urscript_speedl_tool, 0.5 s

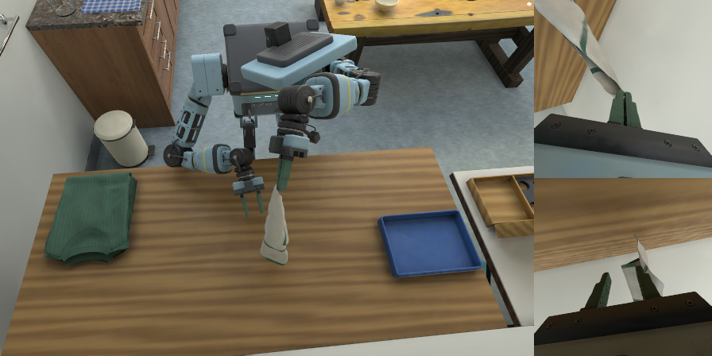R -40 1060 454, 23 43 -87, 97 0 26, 44. L 40 672 361, -17 55 -82, 41 -72 -56, 2. Base. Camera 1172, 1 87 49, 100 -1 0

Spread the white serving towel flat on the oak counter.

speedl(in_tool([-0.002, 0.064, 0.018, 0.36, -0.07, 0.16]), a=5) # right
rq_move(153) # right
speedl(in_tool([0.000, 0.000, 0.000, 0.00, 0.00, 0.00]), a=5) # left
rq_move(255) # left
set_base([0.000, -0.001, -0.001])
